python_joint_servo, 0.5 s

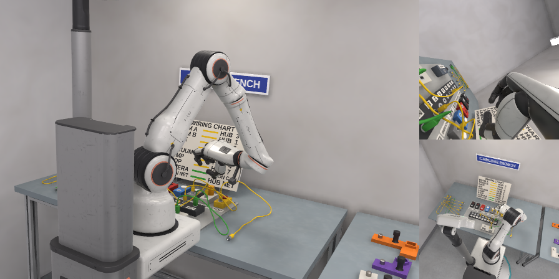R joints 22 27 121 -69 -105 41, 533 100 176, 39 63 -67, -15 76 63, 12, tips 24 43 154, 25 90 157, 9 61 105, -14 57 94, -30 56 85. Torso joints 573. Base. Camera -860 -716 671, 85 48 -22, 51 -86 6
arm.servo_j([0.384, 0.478, 2.118, -1.211, -1.834, 0.709])
arm.gripper.move(0.012)
arm.move_thumb(0.024, 0.043, 0.154)
arm.move_index(0.025, 0.090, 0.157)
arm.move_middle(0.009, 0.061, 0.105)
arm.move_ring(-0.014, 0.057, 0.094)
arm.move_little(-0.030, 0.056, 0.085)
torso.move(0.573)
base.move(0.000, 0.000, 0.000)

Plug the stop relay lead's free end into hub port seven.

arm.servo_j([0.456, 0.488, 1.922, -1.670, -1.871, 1.201])
arm.move_thumb(0.025, 0.042, 0.154)
arm.move_middle(0.009, 0.062, 0.105)
arm.move_ring(-0.014, 0.057, 0.093)
